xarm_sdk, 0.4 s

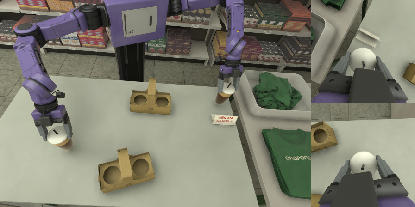R 592 -511 143, 41 -11 -91, -26 -96 0, 75. L 631 281 143, 42 -6 -91, -15 -99 -1, 75. Base. Camera 981 -317 767, -51 28 -81, 40 91 7
right.set_servo_cartesian([592.1, -511.1, 143.4, 179.8, -25.0, -15.2])
right.set_gripper_position(678)
left.set_servo_cartesian([631.5, 280.6, 143.0, -179.6, -24.8, -8.8])
left.set_gripper_position(675)
base.move(0.0, 0.0, 0.0)

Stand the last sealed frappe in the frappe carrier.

right.set_servo_cartesian([578.4, -411.8, 156.1, 180.1, -25.1, 1.2])
right.set_gripper_position(625)
left.set_servo_cartesian([621.1, 223.1, 153.1, -180.2, -25.0, -26.2])
left.set_gripper_position(630)
